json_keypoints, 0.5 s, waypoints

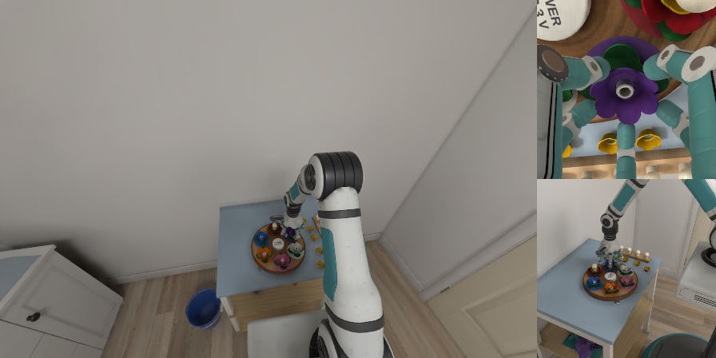R 569 -16 61, 3 -5 -100, 55 -84 6, 54, tips 0 -35 146, 34 -11 146, 21 28 146, -21 28 146, -33 -11 147. Base. Camera 28 176 873, 77 -10 -63, -13 -99 0
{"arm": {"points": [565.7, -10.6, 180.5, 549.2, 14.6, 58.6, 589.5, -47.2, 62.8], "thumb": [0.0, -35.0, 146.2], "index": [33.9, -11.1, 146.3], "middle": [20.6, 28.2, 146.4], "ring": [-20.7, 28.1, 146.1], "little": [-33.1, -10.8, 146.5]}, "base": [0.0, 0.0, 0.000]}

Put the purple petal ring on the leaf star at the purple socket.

{"arm": {"points": [565.5, -9.8, 175.9, 549.1, 15.4, 54.1, 589.4, -46.4, 58.2], "thumb": [0.0, -35.8, 145.9], "index": [34.3, -11.0, 146.8], "middle": [20.7, 28.5, 146.5], "ring": [-20.9, 28.3, 146.2], "little": [-33.1, -10.6, 146.5]}, "base": [0.0, 0.1, 0.000]}
